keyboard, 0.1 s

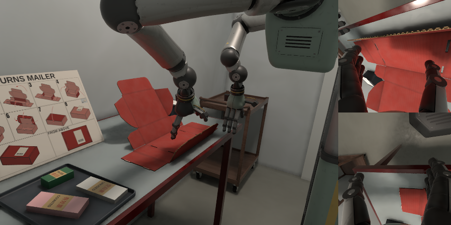R 331 351 1129, 14 97 20, -56 25 -79, 126, tips 0 -76 145, 23 74 146, 0 74 146, -23 74 147. L 94 318 945, 15 86 49, -74 43 -52, 126, tips 0 75 145, 23 -74 146, 0 -74 147, -23 -74 147. Base. Camera 407, 2 28 96, 100 -6 0

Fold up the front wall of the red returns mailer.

R> d1 w2 q1 L> d10 r5 s1 i3 e2 l1
